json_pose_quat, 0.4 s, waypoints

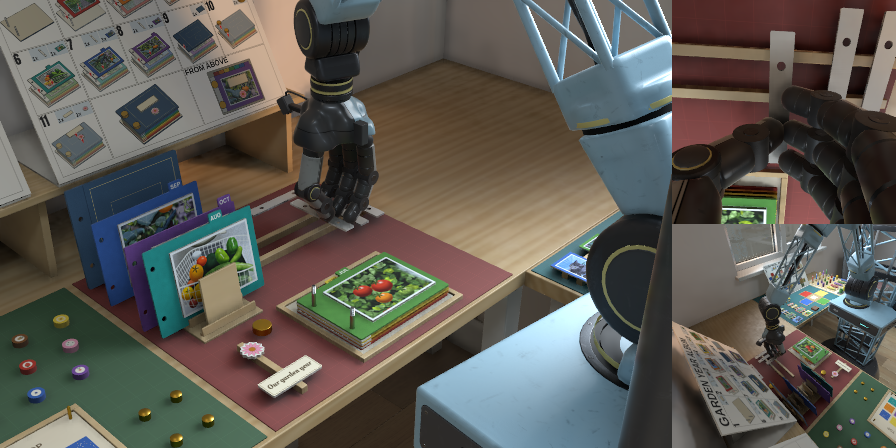R 641 -35 57, 0 0 -100, 12 -99 0, 0, tips 0 -12 176, 30 7 178, 0 7 178, -30 7 178. Camera -335 735 747, 68 -54 -50, -62 -78 0
{"arm": {"position": [0.641, -0.035, 0.057], "rotation": [0.001, 0.998, 0.062, 0.000], "gripper": 0.000, "thumb": [0.000, -0.012, 0.176], "index": [0.030, 0.007, 0.178], "middle": [0.000, 0.007, 0.178], "ring": [-0.030, 0.007, 0.178]}}

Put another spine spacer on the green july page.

{"arm": {"position": [0.505, 0.044, 0.080], "rotation": [0.000, 0.998, 0.060, -0.001], "thumb": [0.000, -0.002, 0.172], "index": [0.030, 0.002, 0.176], "middle": [0.000, 0.001, 0.176], "ring": [-0.030, 0.003, 0.176]}}
